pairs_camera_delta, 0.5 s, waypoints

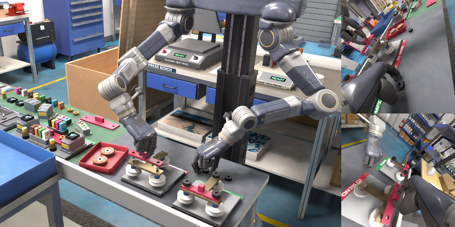R -84 129 1167, -3 90 43, 84 25 -48, 4, tips 15 34 124, 17 61 125, 6 45 63, -10 43 56, -22 42 51. L 128 201 1295, -3 90 43, 99 -4 14, 35, tips 15 -22 125, 24 -71 125, 6 -72 125, -10 -41 66, -22 -39 59. Base. Camera 746, 3 -90 -43

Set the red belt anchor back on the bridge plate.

R: position x=-1 y=+4 z=+1 rotation rx=-0.1 ry=+1.8 rz=+0.9 grip=-4 thumb thumb_x=+2 thumb_y=+16 thumb_z=-5 index index_x=+2 index_y=-16 index_z=-6 middle middle_x=+0 middle_y=+0 middle_z=+0 ring ring_x=+0 ring_y=+0 ring_z=+0 little little_x=+1 little_y=-1 little_z=+0 | L: position x=+0 y=+0 z=+0 grip=+1 thumb thumb_x=-1 thumb_y=+0 thumb_z=+0 index index_x=+0 index_y=+1 index_z=+0 middle middle_x=+0 middle_y=+1 middle_z=+0 ring ring_x=+0 ring_y=+0 ring_z=+0 little little_x=+0 little_y=+0 little_z=-1 | base forward=+0 left=+0 turn_left=+0.0
